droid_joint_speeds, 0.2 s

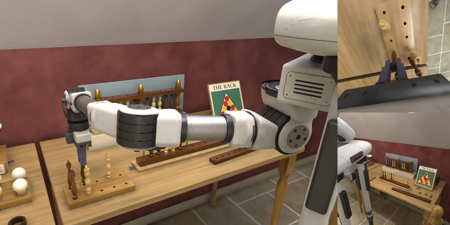R joints -56 95 98 77 83 84 93, 819 192 124, 0 0 -100, -92 39 0, 16. Torso joints 633. Base. Camera 81 684 635, 56 -74 -36, -79 -61 3

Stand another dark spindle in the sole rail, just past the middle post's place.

[-0.06, 0.28, -0.21, 0.14, -0.21, 0.25, -0.09, 1.00, 0.000, 0.000, 0.000, 0.00]
